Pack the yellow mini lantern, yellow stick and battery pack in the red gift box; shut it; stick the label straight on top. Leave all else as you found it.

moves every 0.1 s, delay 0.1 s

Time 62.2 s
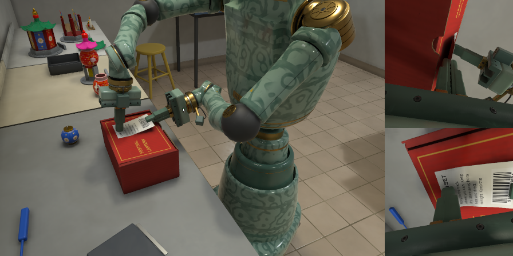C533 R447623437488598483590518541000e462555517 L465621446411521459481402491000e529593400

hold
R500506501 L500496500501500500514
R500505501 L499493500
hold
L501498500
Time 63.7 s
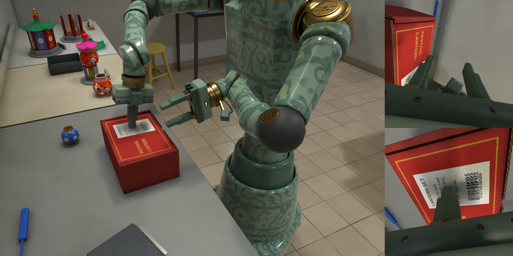C533 R455623441488598483589518541000e460552521 L481603422411522460480402491050e546579372

R500505501 L503494488
R501503501
R502495501
R505487503
R517489508
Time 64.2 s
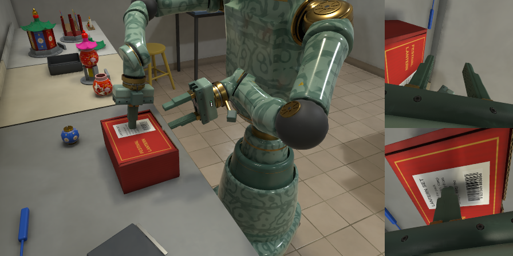C533 R456623441488598483589518541000e460552521 L484598413411522459480402491050e551573367

R527498513
R521509510
R508513504
R501510501
R500503500
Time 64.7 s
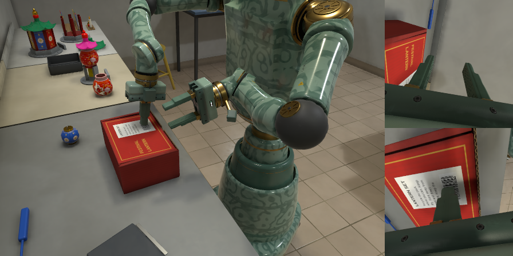C533 R464623446488598483589518542000e459551524 L484598413411522459480402491050e551573367

hold
R500501500
R500496500
R500488500500500500540
R498474504499500500540
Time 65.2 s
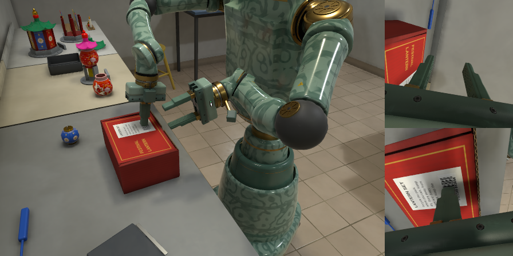C533 R464623446488598483589518542003e459551524 L484598413411522459480402491050e551573367

R497463511500500500532
R494458521500500500500
R491459529
R490463531
R491468528
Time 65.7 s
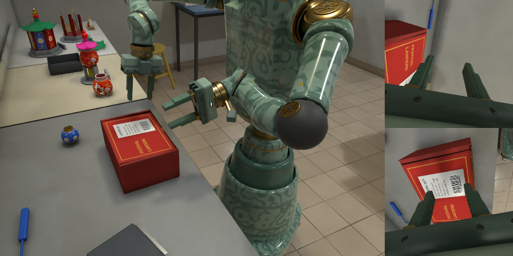C533 R461603455488598483589518541050e457539534 L484598413411522459480402491050e551573367

R493477521
R496485513
R498493506
hold
hold
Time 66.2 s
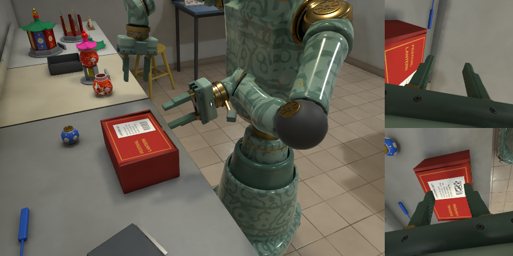C533 R458595463488598483589518541050e458533545 L484598413411522459480402491050e551573367

hold
hold
hold
hold
hold
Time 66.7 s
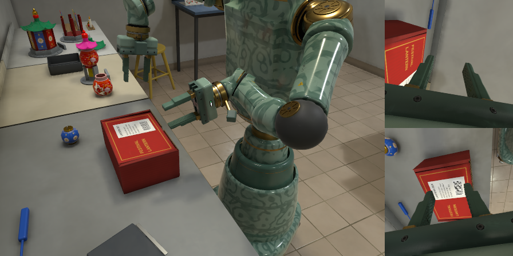C533 R458595463488598483589518541050e458533545 L484598413411522459480402491050e551573367

hold
hold
hold
hold
hold
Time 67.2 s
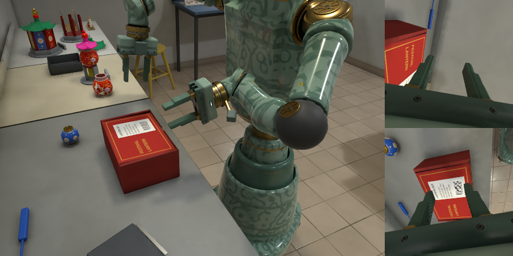C533 R458595463488598483589518541050e458533545 L484598413411522459480402491050e551573367

done
